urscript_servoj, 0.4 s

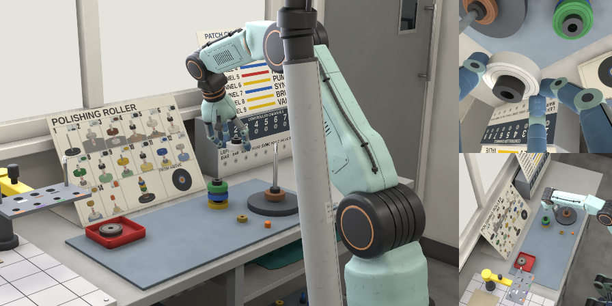R joints 6 24 74 -24 62 -16, 581 -152 990, 14 -40 -91, 94 35 0, 36, tips 0 -58 152, 7 7 147, -8 7 147. Torso joints 163. Base. Camera -673 877 1457, 74 -61 -29, -64 -77 0
servoj([0.0988, 0.4163, 1.2914, -0.4258, 1.0833, -0.2782])
rq_move(190)
set_thumb([0.000, -0.058, 0.152])
set_index([0.007, 0.007, 0.147])
set_middle([-0.008, 0.007, 0.147])
set_torso([0.163])
set_base([0.000, 0.000, 0.0000])

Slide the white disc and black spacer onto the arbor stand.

servoj([0.2327, 0.2770, 1.4006, -0.3704, 1.0610, -0.4310])
rq_move(216)
set_thumb([0.000, -0.044, 0.152])
set_index([0.004, -0.001, 0.144])
set_middle([-0.004, -0.002, 0.143])
